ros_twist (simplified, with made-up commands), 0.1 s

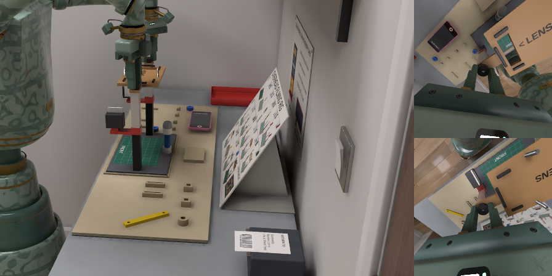R 418 -110 275, 3 0 -100, 30 95 1, 24. L 419 147 274, 2 0 -100, -75 -66 -2, 25. Base. Camera 655 -1549 741, -3 92 -39, 100 5 4

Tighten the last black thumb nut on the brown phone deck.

right_twist: {linear: {x: 0.000, y: 0.000, z: 0.000}, angular: {x: 0.02, y: -0.01, z: -2.16}}
right_gripper: {position: 0.000}
left_twist: {linear: {x: -0.001, y: 0.003, z: -0.001}, angular: {x: 0.03, y: 0.00, z: -2.14}}
left_gripper: {position: 0.000}
cmd_vel: {linear: {x: 0.000, y: 0.000}, angular: {z: 0.00}}
